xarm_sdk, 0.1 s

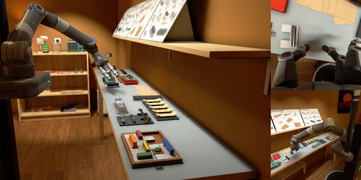R 450 561 92, 49 1 -87, 31 -94 16, 41, tips 0 -33 176, 30 115 165, 0 31 178, -30 125 157. Base. Camera 552 -1150 419, 5 97 -24, 100 -5 1
arm.set_servo_cartesian([450.5, 561.3, 92.0, 169.6, -27.3, 23.2])
arm.set_gripper_position(228)
arm.move_thumb(0.0, -32.9, 175.7)
arm.move_index(30.3, 115.5, 164.8)
arm.move_middle(0.0, 31.2, 178.2)
arm.move_ring(-30.3, 124.9, 156.7)
base.move(0.0, 0.0, 0.0)

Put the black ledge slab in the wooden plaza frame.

arm.set_servo_cartesian([442.7, 616.7, 84.9, 171.6, -29.2, 19.5])
arm.set_gripper_position(229)
arm.move_thumb(0.0, -33.0, 175.7)
arm.move_index(30.3, 121.4, 159.4)
arm.move_middle(0.0, 31.3, 178.1)
arm.move_ring(-30.3, 124.6, 157.2)
